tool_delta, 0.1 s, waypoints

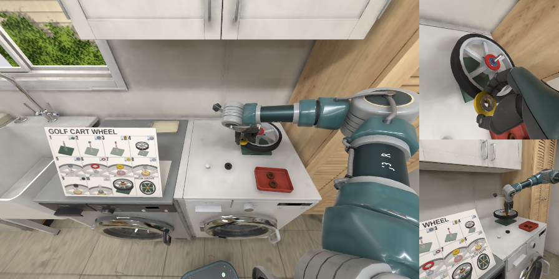R 152 459 457, 3 100 1, 77 -3 64, 40, tips 15 19 124, 24 74 125, 6 74 125, -9 41 57, -21 41 52. Base. Camera 1453, 0 71 71, 100 0 0

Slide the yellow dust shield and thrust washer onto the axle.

R507610454500500500486t501511498i499494499m500494498r500500500l500501499 B500500500
